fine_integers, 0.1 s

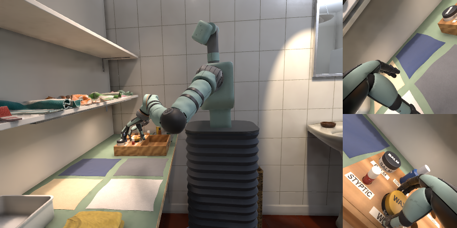R 528 -129 83, 0 0 -100, 99 10 0, 58, tips 13 4 105, 18 75 106, 3 75 106. L 398 232 183, 0 0 -100, -100 -10 0, 81, tips 13 10 103, 18 -89 104, 3 -90 105. Base. Camera 14 1196 438, 19 -97 -14, -98 -19 -4
52795,-12947,8276,-21043,-23312,-33,5826,1259,400,10468,1816,7494,10562,333,7477,10572,39836,23190,18285,23277,-21079,-30,8060,1276,1032,10332,1779,-8902,10426,345,-8952,10525,0,0,0

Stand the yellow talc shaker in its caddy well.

52820,-12961,9023,-21043,-23311,-36,5812,1269,341,10467,1809,7446,10554,340,7493,10568,39846,23194,18277,23280,-21082,-48,8060,1277,1031,10332,1779,-8901,10427,345,-8950,10525,1,-1,0
